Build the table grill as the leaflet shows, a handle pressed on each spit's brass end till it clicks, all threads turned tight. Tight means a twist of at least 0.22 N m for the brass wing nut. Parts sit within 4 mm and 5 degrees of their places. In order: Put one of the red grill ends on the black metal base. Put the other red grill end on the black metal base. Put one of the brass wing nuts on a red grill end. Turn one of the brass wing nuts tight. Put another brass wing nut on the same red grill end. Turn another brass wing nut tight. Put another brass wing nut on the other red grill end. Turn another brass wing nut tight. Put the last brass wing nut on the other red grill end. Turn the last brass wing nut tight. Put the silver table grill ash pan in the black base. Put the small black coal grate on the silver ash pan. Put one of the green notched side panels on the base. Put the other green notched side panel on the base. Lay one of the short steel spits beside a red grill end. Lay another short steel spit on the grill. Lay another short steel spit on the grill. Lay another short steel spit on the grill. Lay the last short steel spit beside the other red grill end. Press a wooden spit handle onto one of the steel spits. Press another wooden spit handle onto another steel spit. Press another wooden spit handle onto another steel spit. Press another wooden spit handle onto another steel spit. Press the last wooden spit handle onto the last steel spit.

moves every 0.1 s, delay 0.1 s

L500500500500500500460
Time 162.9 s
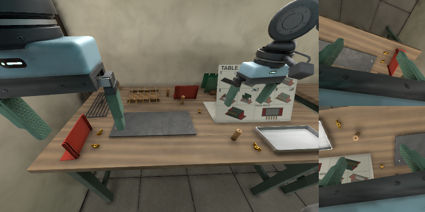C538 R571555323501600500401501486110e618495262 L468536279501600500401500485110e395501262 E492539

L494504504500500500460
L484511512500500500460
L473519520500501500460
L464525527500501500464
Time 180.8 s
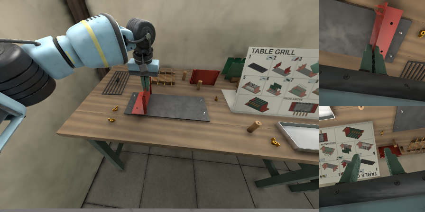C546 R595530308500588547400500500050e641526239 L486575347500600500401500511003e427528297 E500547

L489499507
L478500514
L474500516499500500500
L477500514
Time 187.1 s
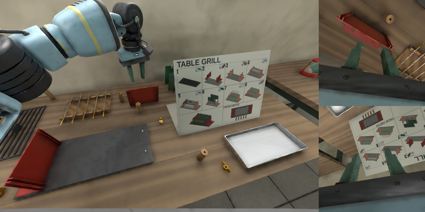C546 R595530308500588547400500500050e641526239 L476568356501600500427501432040e428524297 E500547

L503502502500457500500
L503502503501457500500
L503503502501458500500
L503503502500460500500
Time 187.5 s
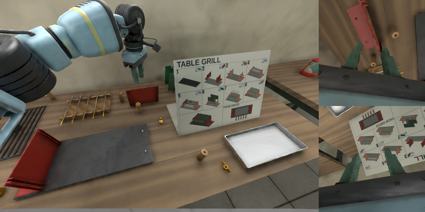C546 R595530308500588547400500500050e641526239 L478569357500600500483500402040e430525297 E500547

L502502502500469500500
L502501501500478501500
L501500500500489500500
L500500500500497500500
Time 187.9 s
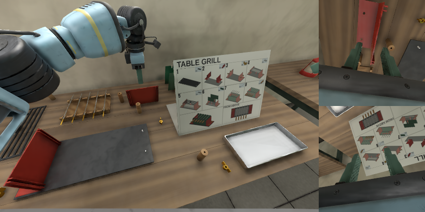C546 R595530308500588547400500500050e641526239 L479569358500600500522500402040e431525297 E500547

hold
L500500500500500500500
hold
L500502499500500500492
L502511497e497500500
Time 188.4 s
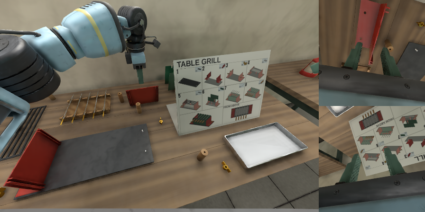C546 R595530308500588547400500500050e641526239 L479569358500600500525500403040e431525297 E500547

L504520495e495505501
L503524496
L502526497500501500500
L501524498
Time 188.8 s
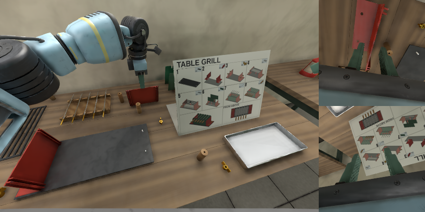C546 R595530308500588547400500500050e641527239 L480578356500600500525500403032e429529298 E500547

L501519499
L500510500
hold
hold
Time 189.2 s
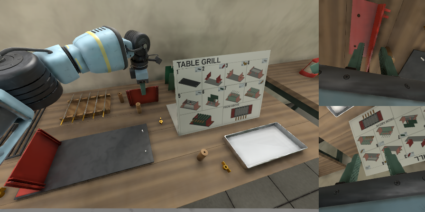C546 R595530308500588547400500500050e641527239 L480585356500600500524500403032e428531298 E500547

L500500500500500500468
hold
hold
hold
hold
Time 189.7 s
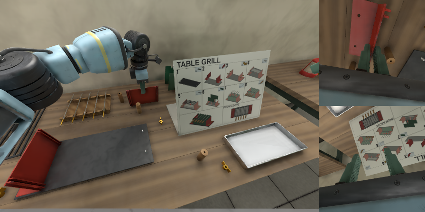C546 R595530308500588547400500500050e641527239 L480585356500600500524500403003e428531298 E500547

hold
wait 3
L499485500
L497469499500503500500
L491452496501513499500
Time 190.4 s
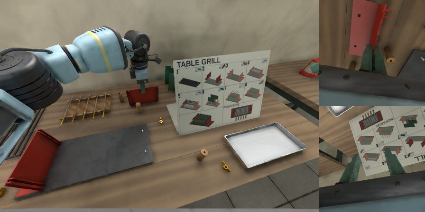C546 R595530308500588547400500500050e641526238 L480581356500600499524499403003e428528298 E500547

L484443490501524499500
L478445478500532500500
L478455464500536500500
L481475452500535500500
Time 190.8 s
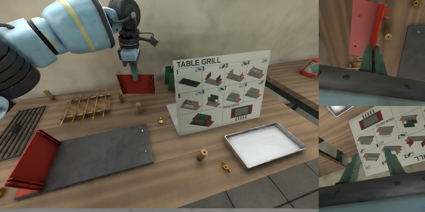C546 R595530308500588547400500500050e641527239 L472560349500600500485500401003e416519293 E500547

L485491445500531500500
L489505441499530500500e458504484
L492512438499532500500e462507484
L496519438499532500500e468510486
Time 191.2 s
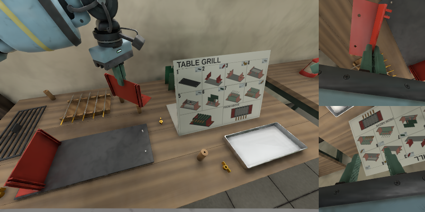C546 R595530308500588547400500500050e641526239 L466557325500600500441500419003e398519287 E500547

L498524439500531500500e475513489
L499527442499530499500e478514490
L500527445499529499500e485514493
L500521455499524500500e490511496
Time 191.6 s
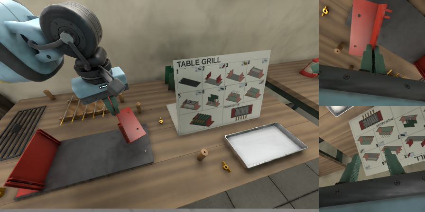C546 R595529308500588547400500500050e641526239 L465568299501600500411501455003e388525282 E500547

L500514468499517500500e495507498
L501507483499509500500e497502499
hold
L501499499
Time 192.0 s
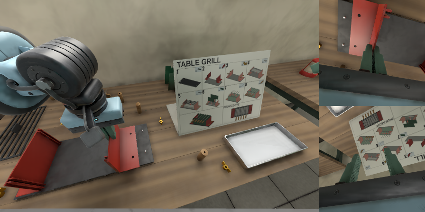C546 R595530308500588547400500500050e641526239 L464574288500600499403500475003e387527282 E500547

hold
hold
hold
L510500508501500499500
L521502517
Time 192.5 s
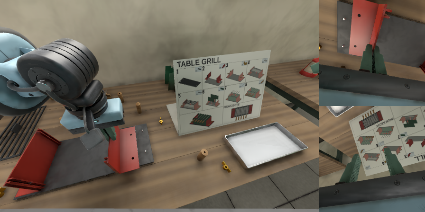C546 R595530308500588547400500500050e641526239 L466574289501600500403501475003e389527283 E500547

L524503519501500500500
L520503516
L511502509501500500500
L504502503
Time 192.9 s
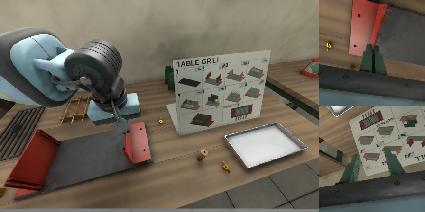C546 R595530308500588547400500500050e640526239 L474577296501600501403501475003e397528288 E500547

L500504500
L500506499
L500506499
L500505500
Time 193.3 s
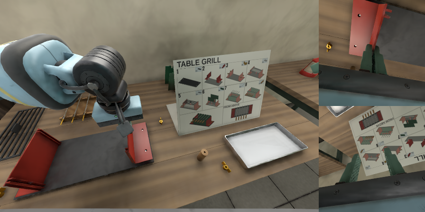C546 R595530308500588547400500500050e641526239 L474579296501600501403501475003e397530288 E500547

L500503500
hold
hold
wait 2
L500501500
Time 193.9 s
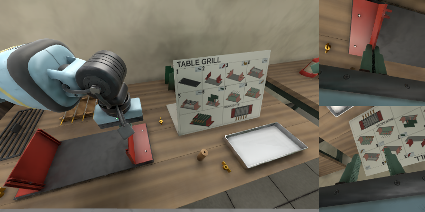C546 R595530308500588547400500500050e641526239 L474581296501600501403501475003e397530288 E500547

L500506500500500500517
hold
hold
L500501500
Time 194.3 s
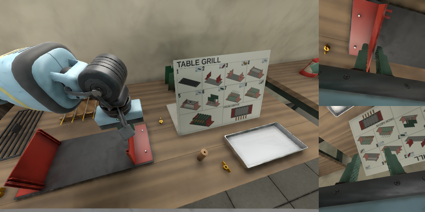C546 R595530308500588547400500500050e641526239 L474582296501600501403501475020e397531289 E500547

hold
hold
hold
L500490500
L500479500
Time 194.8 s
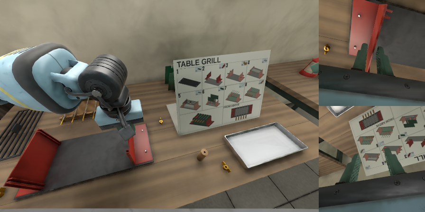C546 R595530308500588547400500500050e641526239 L474582296501600501403501475020e397531289 E500547

L500471500e501481497
L500469499
L500472500
L500481500
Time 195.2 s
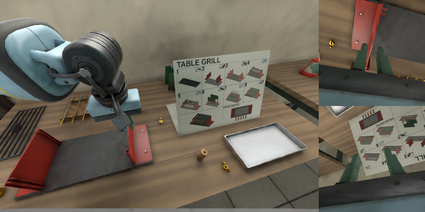C546 R595530308500588547400500500050e641527239 L474571296501600501403501475020e397525288 E500547

L500490500
hold
L500500500
hold
B499500500
B493502500
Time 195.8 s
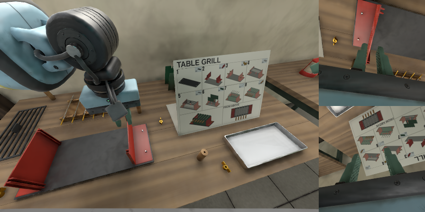C546 R595530308500588547400500500050e641527239 L474566296501600501403501475020e397523287 E500547

B483505500
B472509499
B461512499
B451515499
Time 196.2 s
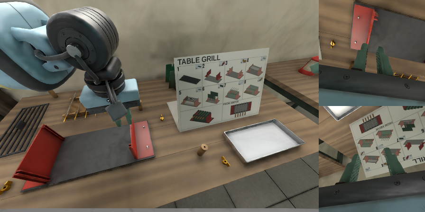C546 R595530308500588547400500500050e640526236 L474566296500600501403501475020e397522284 E500547

B444517499
B441519499
B440519499
B440518498
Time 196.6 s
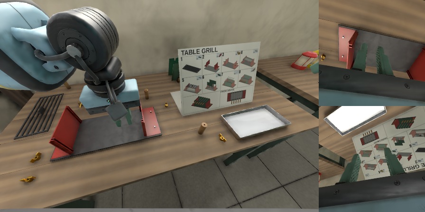C546 R595530308500588547400500500050e640527236 L474566296500600501403501475020e396523284 E500547

B443517498
B449516499
B457514499
B466511499
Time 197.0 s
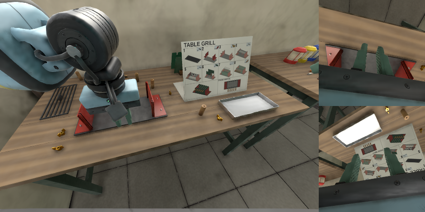C546 R595530308500588547400500500050e640527237 L474566296501600501403501475020e397523286 E500547

B477507500
B489503500
hold
hold
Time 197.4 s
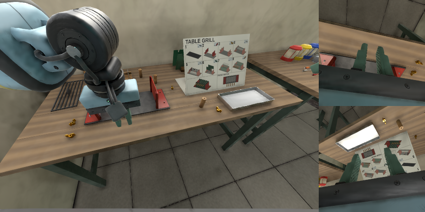C546 R595530308500588547400500500050e641527240 L474566296501600501403501475020e398523288 E500547

hold
hold
hold
hold
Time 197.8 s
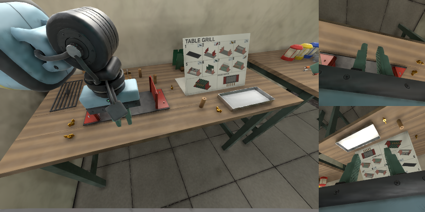C546 R595530308500588547400500500050e641527239 L474566296501600501403501475020e397523287 E500547

hold
L489504503499489500510
L477508506499477499500
L466511509498467499500
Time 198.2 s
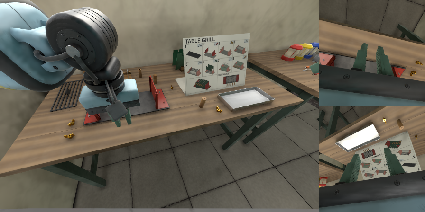C546 R595530308500588547400500500050e640527239 L471567297500600500407501464029e393524285 E500547

L460513511498460498500
L457515512498456498500e463510473
L456516512498455498500e466508471
L456515513499455498500e467509469
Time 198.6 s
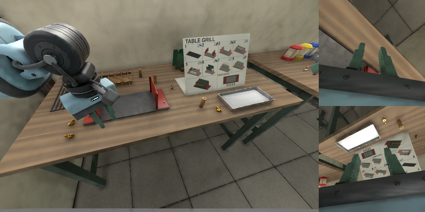C546 R595530308500588547400500500050e641526239 L454573301504600498443501418030e378528274 E500547

L456515513499455497500e469512468
L456515514500455497500e473511468
L456515514500455497500
L456515514501455498500
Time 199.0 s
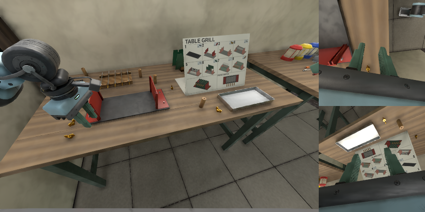C546 R595530308500588547400500500050e641527239 L435580308509600501508500400030e366533260 E500547

L455514514501455498500
L456515514502456498500
L455515514503456498500
L456515514503457498500e490504478
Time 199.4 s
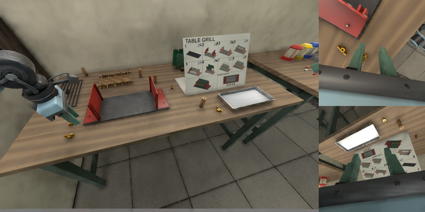C546 R595529308500588547400500500050e641526239 L416586314510599509569500427030e359538249 E500547

L459513513502460499500
L467510510502467499500
L477508507502477500500
L488504504501488501500
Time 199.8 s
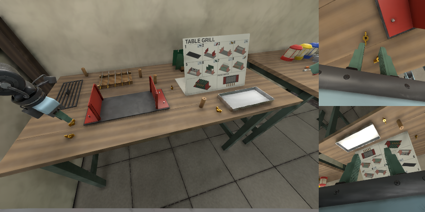C546 R595530308500588547400500500050e641527239 L399592319505599516596499473030e357539243 E500547

hold
hold
hold
hold
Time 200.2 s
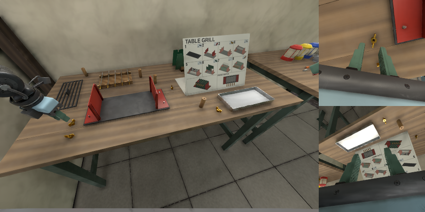C546 R595530308500588547400500500050e641527239 L398592320503599517598500480030e357539243 E500547

L502510502501497500481
L504520504501495499500
L504524504500496499500
L502520504500497500500
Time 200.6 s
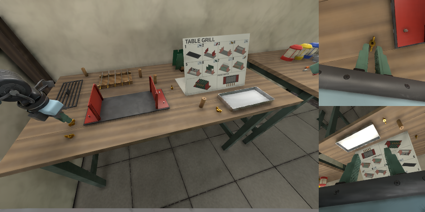C546 R595530308500588547400500500050e641527239 L399599321503598517599500485011e358541245 E500547

L501513502
L501507501
hold
hold
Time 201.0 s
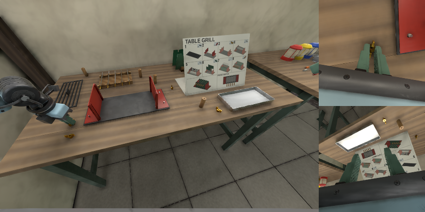C546 R595530308500588547400500500050e641527239 L399602322502598518599500486011e358542246 E500547

L500502500500501500489
hold
hold
hold
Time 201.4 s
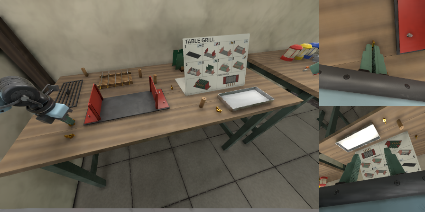C546 R595530308500588547400500500050e641527239 L399602322502598518599500485003e358542246 E500547

hold
hold
L501490502
L503479505499504500500
L508479515500520500500e505491513
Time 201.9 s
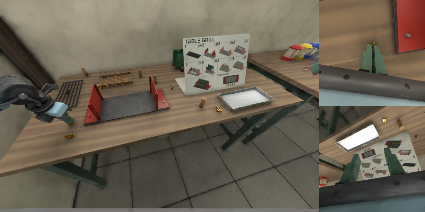C546 R595530308500588547400500500050e641527239 L400598323503598517599500483003e358541247 E500547

L512487525500536500500
L514492531500544500500
L515495532500545499500
L515495531500544499500
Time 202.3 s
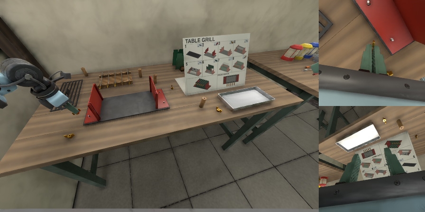C546 R595530308500588547400500500050e641526239 L405593335513598513572500431003e364539258 E500547

L514495529500542500500
L511496523500534500500
L508497516500524500500e515498518
L504499508501513500500e508497510
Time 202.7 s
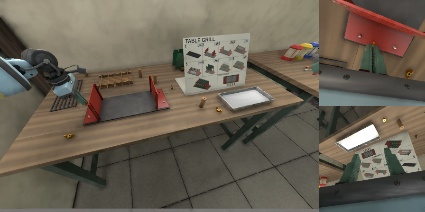C546 R595530308500588547400500500050e641526239 L410592345518598505529499404003e372539270 E500547

hold
hold
L499499500
hold
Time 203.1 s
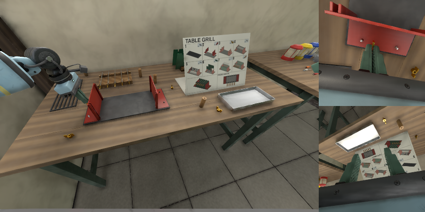C546 R595529308500588547400500500050e641526239 L411591346518598505525500403003e373538270 E500547

hold
L500504508
L500508516
L500510516
L499509511
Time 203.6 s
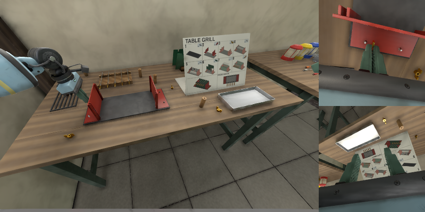C546 R595529308500588547400500500050e641526239 L411593350518598505525500403003e376539274 E500547

L499509505
L500509501
L500506500
L500503500
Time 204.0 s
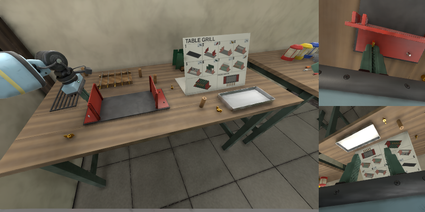C546 R595529308500588547400500500050e641526239 L411597352518598505526500403003e377540275 E500547

hold
hold
L500501500500499500510
L500501500500499500509
hold
